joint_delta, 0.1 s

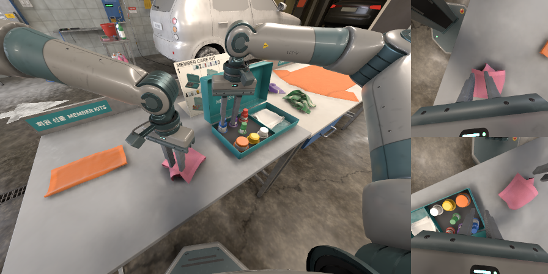R joints 108 35 -91 111 -73 93 -100, 537 -144 1021, 0 0 -100, 7 100 0, 28. L joints 116 23 -104 131 107 -73 72, 406 54 957, -1 0 -100, 51 86 0, 28. Torso joints 622. Base. Head -7 45. Camera 136 -10 1349, 70 -9 -71, -12 -99 0

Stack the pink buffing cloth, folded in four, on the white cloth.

R500499500499500500500500 L484487492502472508494500 B500500500
